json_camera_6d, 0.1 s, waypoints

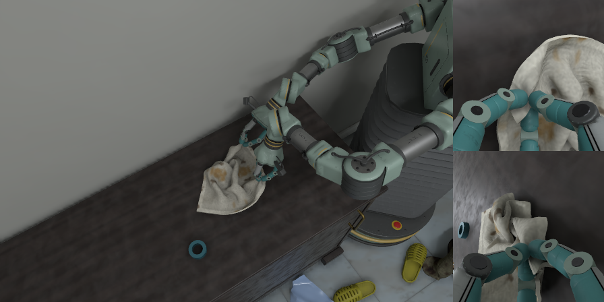R 64 -37 1205, -63 72 29, 53 14 83, 2, tips 0 -7 147, 9 3 149, -9 3 149. L 117 86 1121, -17 72 67, -66 42 -62, 4, tips 0 9 148, 9 -4 148, -10 -4 148. Camera 1908, -9 -52 -85
{"right": {"position": [0.064, -0.037, 1.205], "rotation": [-0.560, -0.684, 0.469, 0.534, 0.135, 0.835], "gripper": 0.002, "thumb": [0.000, -0.007, 0.147], "index": [0.009, 0.003, 0.149], "middle": [-0.009, 0.003, 0.149]}, "left": {"position": [0.117, 0.086, 1.121], "rotation": [0.731, 0.548, -0.406, -0.660, 0.418, -0.625], "gripper": 0.004, "thumb": [0.000, 0.009, 0.148], "index": [0.009, -0.004, 0.148], "middle": [-0.010, -0.004, 0.148]}}

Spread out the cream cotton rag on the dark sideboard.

{"right": {"position": [0.062, -0.048, 1.192], "rotation": [-0.560, -0.684, 0.469, 0.533, 0.136, 0.835], "gripper": 0.009, "thumb": [0.000, 0.008, 0.139], "index": [-0.012, -0.007, 0.134], "middle": [0.013, -0.008, 0.134]}, "left": {"position": [0.111, 0.077, 1.107], "rotation": [0.732, 0.548, -0.406, -0.659, 0.417, -0.625], "gripper": 0.005, "thumb": [0.000, -0.007, 0.139], "index": [-0.011, 0.007, 0.135], "middle": [0.010, 0.005, 0.136]}}
